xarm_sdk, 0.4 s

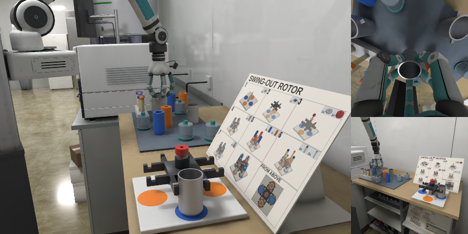R 546 20 141, 0 0 -100, -72 -69 0, 48, tips 0 -31 146, 30 -10 146, 18 27 146, -19 25 146, -30 -10 146. Base. Camera -87 -1059 376, 53 80 -27, 83 -56 -3
arm.set_servo_cartesian([546.0, 19.8, 140.9, -179.8, -0.2, -46.2])
arm.set_gripper_position(256)
arm.move_thumb(0.0, -31.3, 146.4)
arm.move_index(30.5, -9.9, 146.3)
arm.move_middle(18.3, 26.6, 146.3)
arm.move_ring(-18.8, 25.5, 145.8)
arm.move_little(-29.6, -9.6, 146.0)
base.move(0.0, 0.0, 0.0)

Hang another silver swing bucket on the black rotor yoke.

arm.set_servo_cartesian([513.6, -29.7, 201.8, -180.0, 0.1, -43.2])
arm.set_gripper_position(177)
arm.move_thumb(0.0, -15.7, 139.8)
arm.move_index(8.6, -2.2, 136.2)
arm.move_middle(4.5, 6.5, 135.6)
arm.move_ring(-6.2, 9.0, 136.2)
arm.move_little(-7.9, -3.0, 135.7)
